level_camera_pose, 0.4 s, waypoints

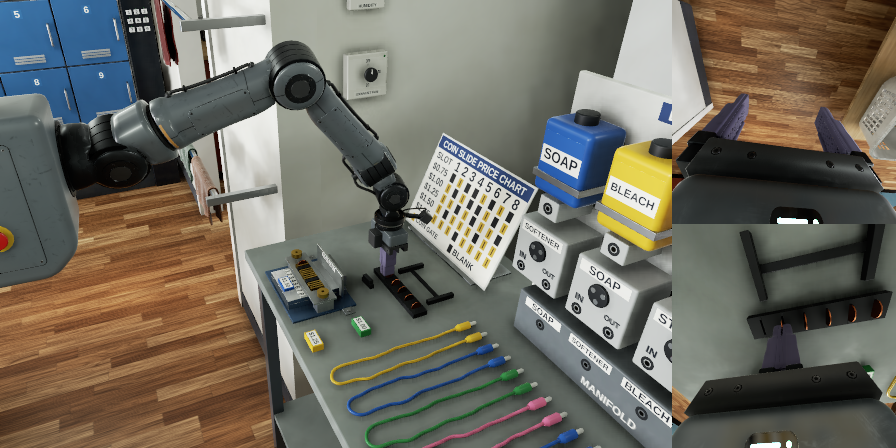R 118 746 1047, 0 100 0, 40 0 -92, 1. L -870 752 1265, 0 100 0, -93 0 -37, 94. Base. Camera 786, 0 51 86, 100 1 0
R530686512500600500540500408001 L283688566500600500407500463094 B500500500

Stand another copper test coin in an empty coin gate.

R499669511500600500540500408000
